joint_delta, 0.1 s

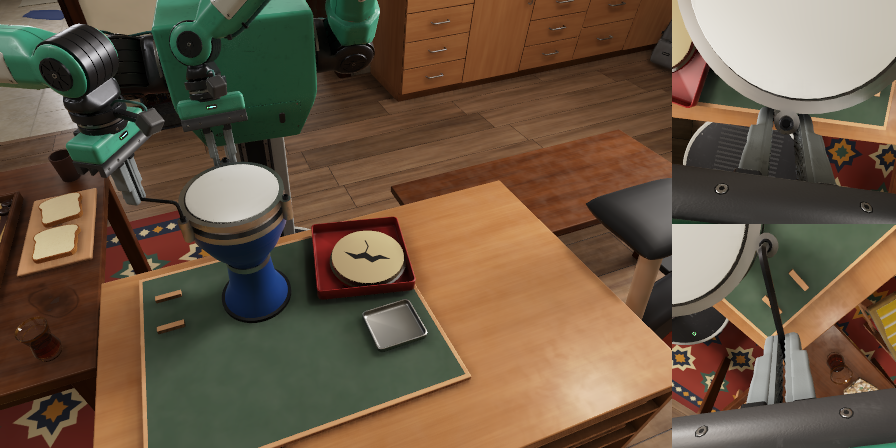R joints 126 45 -106 111 -64 90 1, 504 -185 321, 2 0 -100, 88 -47 1, 4. L joints 150 -1 -115 120 -60 54 -75, 386 -49 271, 34 3 -94, 7 -100 -1, 18. Torso joints 563. Base. Camera 1113 7 753, -72 14 -68, 23 97 -4

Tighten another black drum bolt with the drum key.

R500500499502505497514496 L499501499500500496504483 B500500500
